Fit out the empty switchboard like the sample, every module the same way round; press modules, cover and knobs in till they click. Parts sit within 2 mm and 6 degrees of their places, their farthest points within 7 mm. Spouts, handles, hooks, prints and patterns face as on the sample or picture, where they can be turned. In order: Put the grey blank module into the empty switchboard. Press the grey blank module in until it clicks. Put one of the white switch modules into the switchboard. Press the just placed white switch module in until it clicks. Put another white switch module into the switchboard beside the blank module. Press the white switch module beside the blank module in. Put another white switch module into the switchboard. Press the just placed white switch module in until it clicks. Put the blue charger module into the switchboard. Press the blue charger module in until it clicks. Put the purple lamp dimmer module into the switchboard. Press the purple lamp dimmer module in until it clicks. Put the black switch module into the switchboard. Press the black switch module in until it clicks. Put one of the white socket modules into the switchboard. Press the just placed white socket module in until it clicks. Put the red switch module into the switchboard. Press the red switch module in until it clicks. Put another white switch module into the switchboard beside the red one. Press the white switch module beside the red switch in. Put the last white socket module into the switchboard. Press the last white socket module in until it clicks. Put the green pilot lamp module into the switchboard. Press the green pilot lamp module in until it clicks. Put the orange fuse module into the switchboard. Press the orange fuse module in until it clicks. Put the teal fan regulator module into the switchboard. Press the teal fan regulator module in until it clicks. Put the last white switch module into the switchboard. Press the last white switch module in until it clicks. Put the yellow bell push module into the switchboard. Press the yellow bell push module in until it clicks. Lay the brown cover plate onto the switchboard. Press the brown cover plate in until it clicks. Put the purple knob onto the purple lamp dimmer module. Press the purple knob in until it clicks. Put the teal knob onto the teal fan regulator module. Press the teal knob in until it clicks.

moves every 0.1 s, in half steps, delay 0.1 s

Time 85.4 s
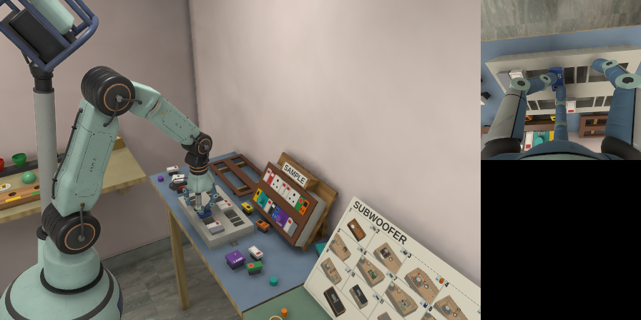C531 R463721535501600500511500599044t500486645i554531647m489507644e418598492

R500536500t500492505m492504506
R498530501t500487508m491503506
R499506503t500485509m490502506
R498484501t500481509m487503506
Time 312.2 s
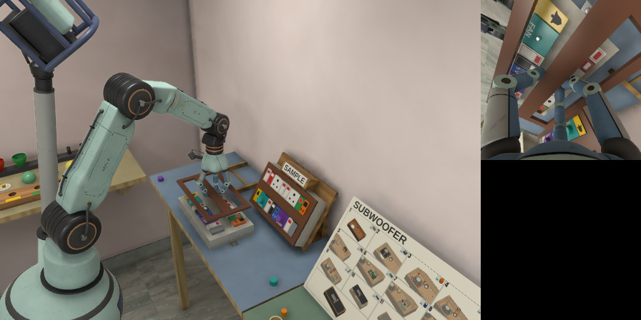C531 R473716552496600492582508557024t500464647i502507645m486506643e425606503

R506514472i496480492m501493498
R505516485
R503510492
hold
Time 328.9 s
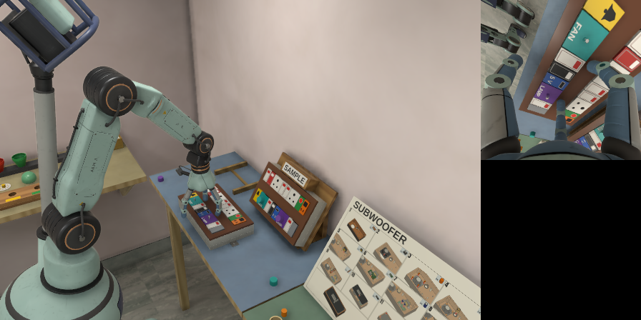C531 R464721537500600501587499548097t500432651i544525650m456525650e418598492

Rt500509499i484491499m517491499
R500500500t500511498i484491499m517489498
Rt500514497i485491498m516487497
Rt500514496i485491498m515483496
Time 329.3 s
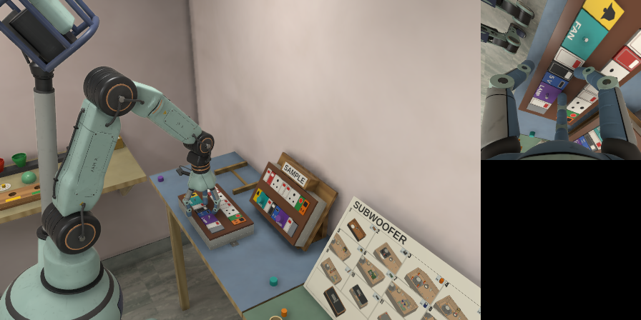C531 R464721537501600501587499549063t500447651i526515649m471520651e418598492

Ri489494498m514480494
Ri493496498
hold
hold
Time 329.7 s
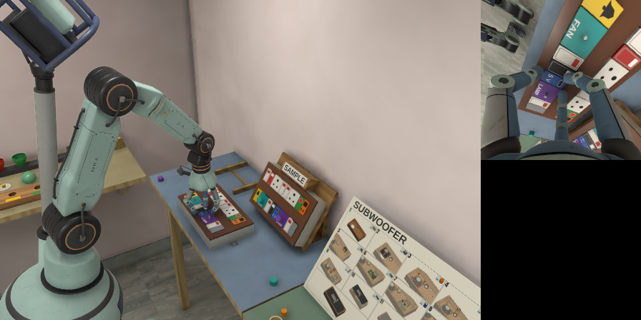C531 R465720537501600501587499549040t500460647i512506647m475518651e418598492

R487490505
R480476519
R465470546
R449478576
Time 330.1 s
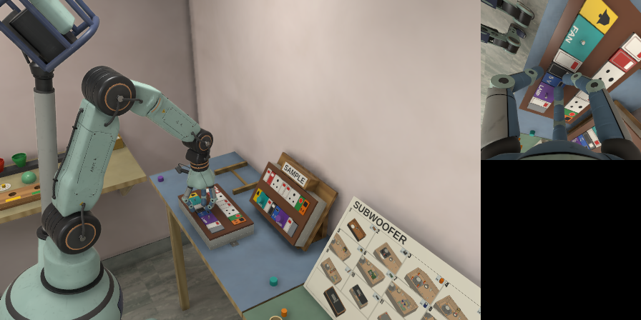C531 R462717540501600501587499549028t500461647i510506647m485501646e415597492

R438488598
R432496605
R428500606
R429500608501500502500
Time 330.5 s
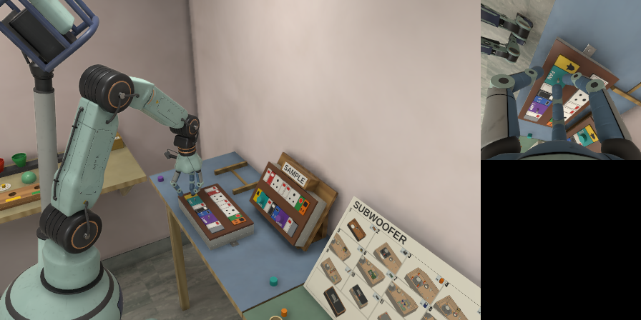C531 R450715558501600500588499548027t500461647i510506647m487500645e414599498

R427500609
R428500611
R429500608
R428502611501500502500
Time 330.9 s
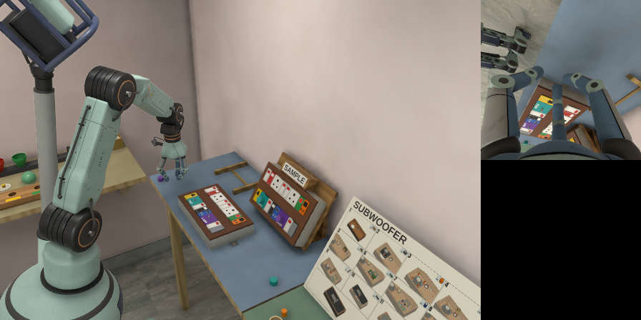C531 R434715581500600500588500548027t500461647i510506647m487500645e412604512

R433520602
R440544588
R458556562
R480554532
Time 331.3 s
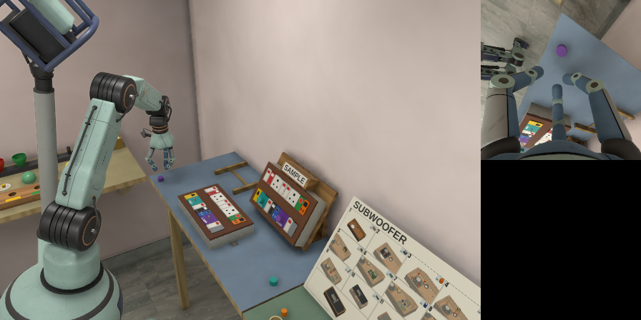C531 R420719603500600499588500548027t500461647i510506647m487500645e408614528

R496538510
R500516500
hold
hold
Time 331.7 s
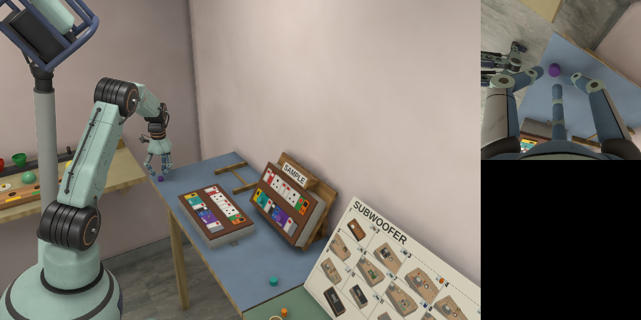C531 R417727607500600500588500548027t500461647i510506647m487500645e407619534

hold
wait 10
Rm508500499
Rm505504501
Rm502505502
